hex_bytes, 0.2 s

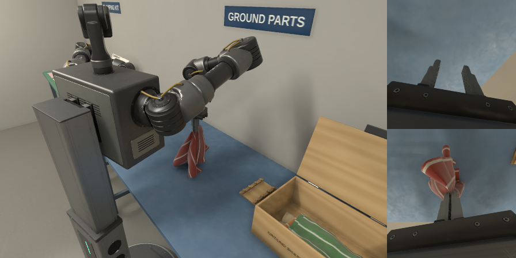R 2 561 985, 0 100 0, 79 0 -62, 2. L -376 642 1288, 1 100 1, -62 1 -79, 46. Base. Camera 803, -1 49 87, 100 1 0

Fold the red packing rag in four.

8269B7806800800800FFF80080080080080080094D800800800
